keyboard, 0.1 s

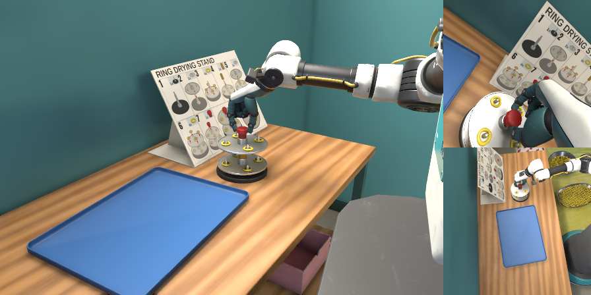R 55 369 997, -1 100 0, -76 -1 65, 12, tips 7 29 124, 21 66 125, 6 45 69, -10 41 62, -22 41 55. Base. Camera 502, 0 39 92, 100 0 0

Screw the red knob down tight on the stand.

> x12
